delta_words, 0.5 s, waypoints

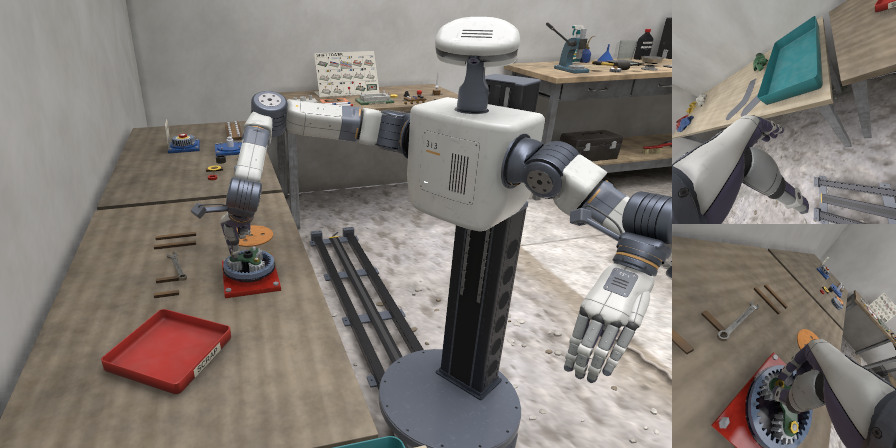R -267 625 1131, 0 100 0, -43 0 90, 1, tips 15 35 124, 16 58 125, 7 44 65, -10 41 57, -21 41 52. L 391 518 622, 0 100 0, 72 0 69, 96, tips 15 12 123, 21 -106 124, 4 -106 125, -13 -107 122, -28 -104 102. Base. Camera 705, 0 44 90, 100 1 0

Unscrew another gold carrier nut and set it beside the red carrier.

R left 1 up 1 ccw 58 close 1t501512496i502488496m500501498r500502499l500500499 L right 0 B500500500
